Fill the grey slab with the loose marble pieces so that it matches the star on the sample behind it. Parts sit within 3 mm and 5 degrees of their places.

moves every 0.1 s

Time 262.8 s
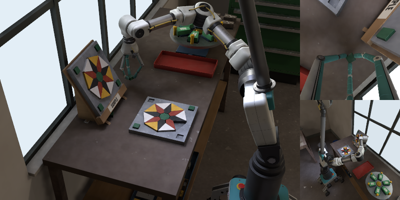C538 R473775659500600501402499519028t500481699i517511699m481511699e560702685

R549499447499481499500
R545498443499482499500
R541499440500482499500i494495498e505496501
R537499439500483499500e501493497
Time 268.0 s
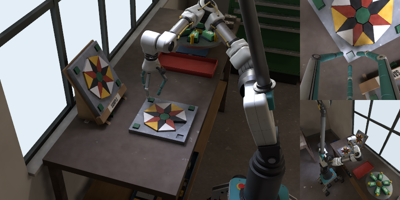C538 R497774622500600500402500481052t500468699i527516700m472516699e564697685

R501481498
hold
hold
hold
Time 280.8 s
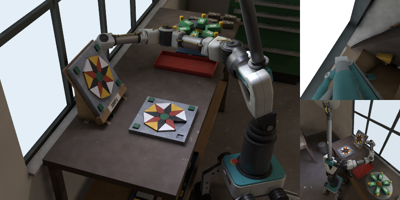C538 R407772620469530410595504469097t500578658i461468586m532482552e519745711

R503503483493493502500t500437539i522521424e488522479
R503503483496494502500t500439539i517519423e488519479
R502503482497494502500t500436541e488517478
R501503482498495502500i520520426e489515478
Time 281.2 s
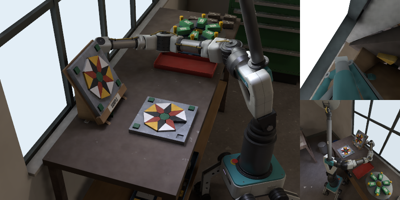C538 R408773615475525406597504475097t500579657i461468586m532482552e516751705

R501504482499496502500t500431543i522521424e490514479
R501505482499497502500t500440539i517519423e491512481
R502506482500497501500t500435540e492511481
R503506482501497500500t500442536i520520426e492511481
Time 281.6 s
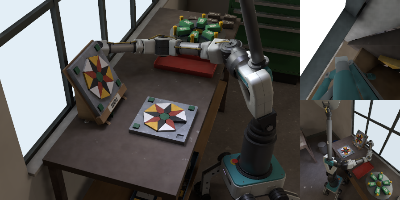C538 R408775609478524405598506479097t500578658i461468586m532482552e514754701

R504507481501497499500t500437538i522521424e492513480
R506508481502496499500t500437540i517519423e492512480
R507509482503495499500t500435542
R509509483503494499500i520520426
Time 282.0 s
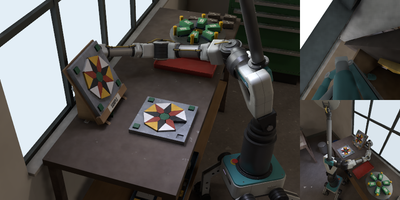C538 R409778604483526405598505483098t500579657i461468586m532482552e512757696

R511508486504494498500t500436541i522521424
R512507487504493498500t500431543i517519423
R513507490504493499500t500440539i516519423
R513507491504493499500t500435540i520520426
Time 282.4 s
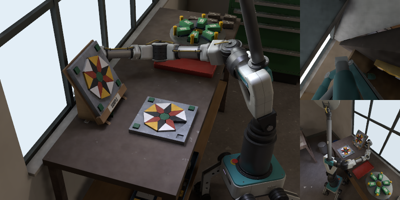C538 R413781600490530405600504491097t500578658i461468586m532482552e511757692

R513507492504493500500t500442536i522521424
R512507493504493502500t500437538i517519423
R509507494504493506500t500437541i516519423
R506507495504494509500t500435543i520520426
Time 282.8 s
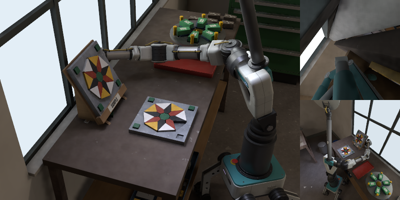C538 R416784598496534406600507498097t500578657i461468586m532482552e509757689

R504506496504494510500i522521424
R503505498504496509500t500434541i517519423
R500502502504499506500t500440538i516519423
R498500506504501503500t500435540i520520426
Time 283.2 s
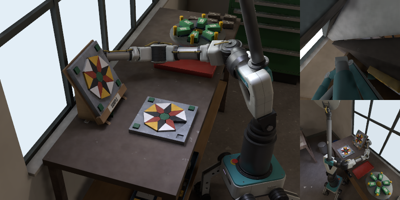C538 R417787598497537407599515503097t500578658i461468586m532482552e509758688

R496499509504503501500t500442537i522521424
R496499510504504500500t500437539i517519423
R496500511504505499500t500435540i516519423
R496501511504506498500t500426545i520520426
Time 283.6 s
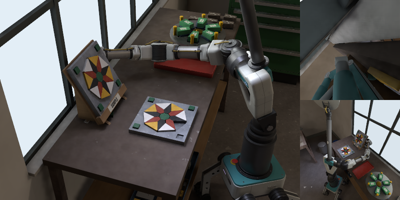C538 R414787601493541409599515499097t500579657i461468586m532482552e510757690

R496501511504506497500t500415548i522521424e501494505
R496501511504506497500t500426543i517519423
R496501511504506497500t500436537i516519423
R497501511504506497500t500426541i520520426
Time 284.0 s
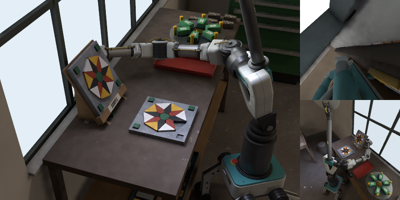C538 R412788605488545411599512493097t500578659i461468586m532482552e510755693

R497500511504506497500t500422544i522521424
R497500511504506497500i517519423
R496500511503506497500t500419543i516519423
R496500511503506498500t500420541i520520426
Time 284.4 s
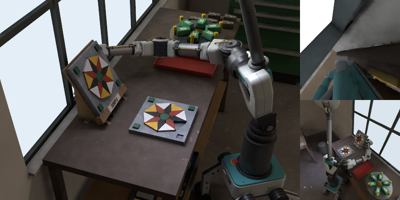C538 R410789609484549414599509487095t500575664i461468586m532482552e511754696

R496499511504505499500t500418542i522521424
R498498509503504498500t500419542i517519423
R500497505501504496500t500416543i516519423
R502495501499504495500t500432536i520520426
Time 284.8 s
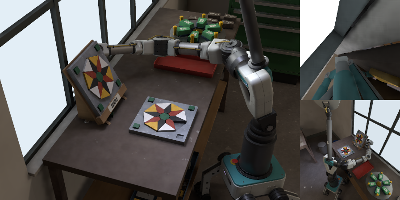C538 R409789612482552416598506482095t500575665i461468586m532482552e512753697

R502492500498503496500t500437534i522521425
R501489500497503498500i517519423
R499487501498502501500t500438536
R497487502498502503500t500435539i520520427
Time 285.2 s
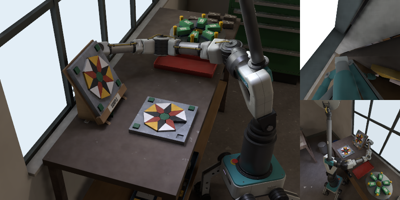C538 R409786612480550416598504479097t500579657i461468586m532482552e513752699

R496488502499502504500t500440538i522521425
R497490501499502504500t500437540i517519423e500497500
Rt500432542i516519424
Rt500441538i520520427
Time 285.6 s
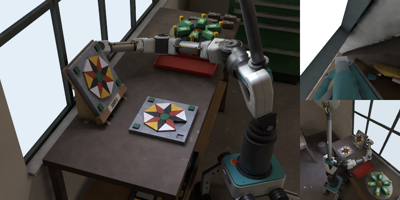C538 R407784613477548415597507478097t500578658i461468586m532482552e513751700

Rt500437539i522521425
Rt500439539i516519423
Rt500436542
Ri520520427
R502498501499500500500t500436541i522521425
R503498504498500500500t500431542i517519423
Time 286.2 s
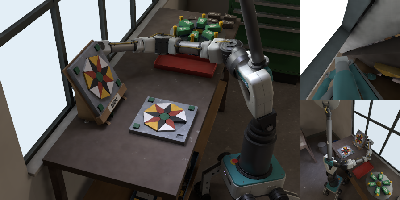C538 R407784613477548415597507477097t500578658i462468586m532482552e513751700

R504498507497501499500t500440538
R504498510496501499500t500435540i520520427
R505497511496501499500t500431542i522521425
R505498512495501499500t500439539i516519423
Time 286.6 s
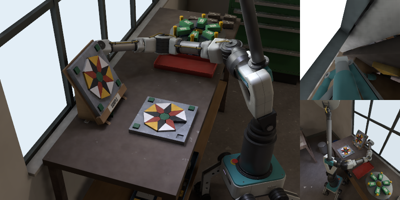C538 R408783615476545414597505476097t500579657i462468586m532482552e515752702

R506498512495502499500t500437539
R506498512495502498500t500437540i520520427
R507498513495502498500t500435542i522521425
R510499514495502497500i517519423
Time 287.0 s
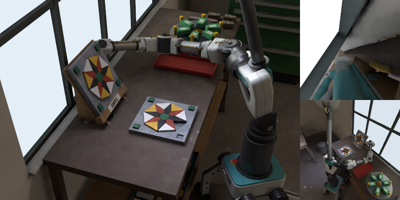C538 R409783620475541412597502474097t500579657i462468586m532482552e517754705

R513500515495501497500i516519424
R517501515495499497500t500431543i520520427
R519503512497496498500t500430543i522521425
R518504507499494500500t500438539i516519423
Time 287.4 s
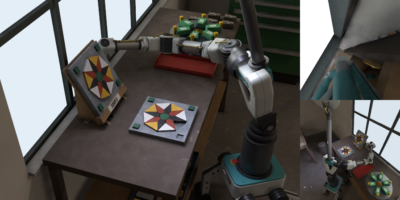C538 R413783624477537410597498474097t500578659i462468586m532482552e521756710

R515506503502493502500t500432540
R510507500504493504500t500438538i520520427
R506508498505495506500t500439539i522521425e495499495
R503508497506496507500t500436541i517519423
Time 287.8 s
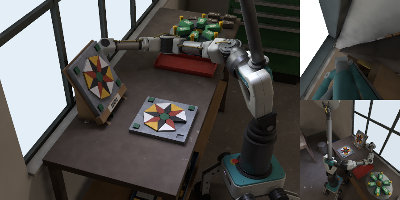C538 R417786625482539410598502481097t500579656i462468586m532482552e521757710

R500507498506498506500t500433542i516519424
R497504500505501504500t500430543i520519427
R495501500504503502500t500438539i522521425
R493499501503505501500t500433541i516519423
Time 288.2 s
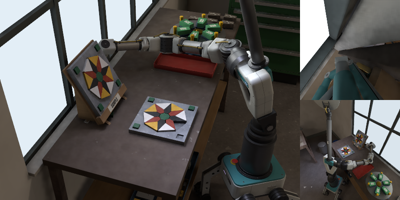C538 R416788625481542411598507482097t500578658i462468586m532482552e521756710

R492499502503507500500t500432541i516519424
R491498502503507501500t500421545i520520427
R491498503503508501500t500422546i522521425
R491498503503508501500t500417548i516519423
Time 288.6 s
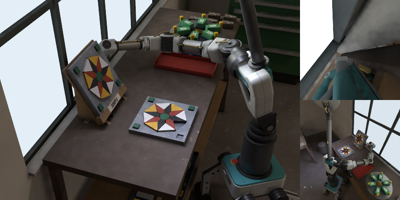C538 R413788626474545415597508475096t500578659i462468586m532482552e521755711

R491498503503508501500t500410548i516519424
R491499502503508502500t500417543i520519427
R491497502503508502500t500417540i522521425
R492496502503507502500t500426537i516519423
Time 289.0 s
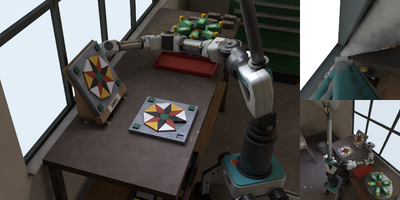C538 R409789627466548419594511467095t500575665i462468586m532482552e522754713

R495495502503507500500t500433536i516519424
R499495502502506497500t500435536i520520427
R502492503501505495500t500437535i522521425
R504490504501504494500t500435538i516519423
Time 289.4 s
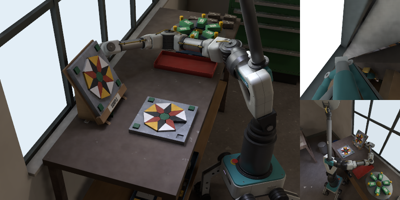C538 R407788629462550422592510461096t500578659i462468586m532482552e523752714

R503488505502503495500t500435539i516519424
R504488505504501497500t500431542i520519427
R504486505505499499500t500439538i522521425
R504485506506498501500t500440539i516519423e497489498
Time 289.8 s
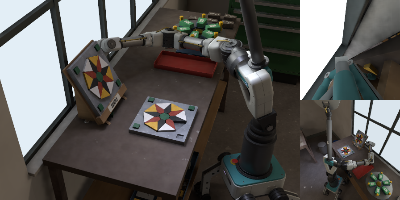C538 R408785631463554425591507460097t500579657i462468586m532482552e523750715

R504484506506497501500t500436541i516519424
R504484505506497502500t500431543i520519427
R504487504505497502500t500440538i522521425
Rt500434539i516519423
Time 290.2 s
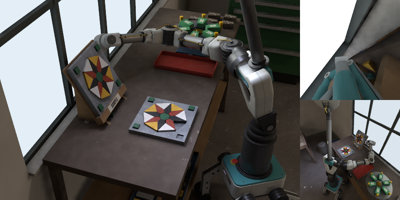C538 R409781633464558427592511463097t500578659i462468586m532482552e523746715

Rt500442536i516519424
Rt500437539i520519427
Rt500437541i522521425
Rt500436542i516519423
Rt500436541i516519424
R501498498499500499500t500431542i520519427
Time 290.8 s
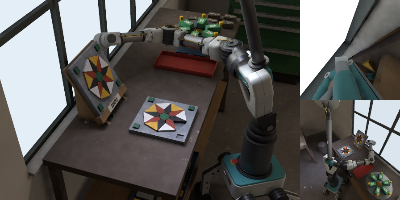C538 R409780633464559427593512464097t500578658i462468586m532482552e523746715

R501499494496500499500t500438539i522521425
R500500489491499498500t500432541i516519423
R499502483486498498500t500438537i516519424
R498502478483496498500t500440538i520519427
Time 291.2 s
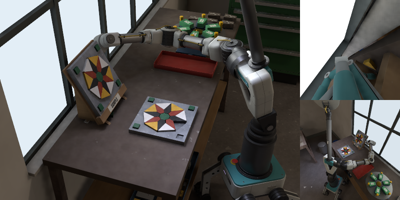C538 R409780630466554423593508464097t500578657i461468586m532482552e522748714

R497502475484494500500t500433541i522521425
R497501474487493501500t500430544i516519423
R498500475491493503500t500440539i516519424
R499500477494494504500t500437539i520519427e486508479
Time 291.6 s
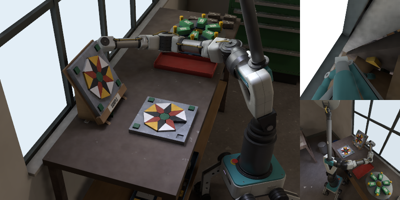C538 R408780622472542414595503470097t500578659i461468586m532482552e519753708

R500500479497494504500t500432541i522521425
R499500481499495503500t500439538i516519423
R499500481500496502500t500437539i516519424
R500502481500497501500t500437540i520519427
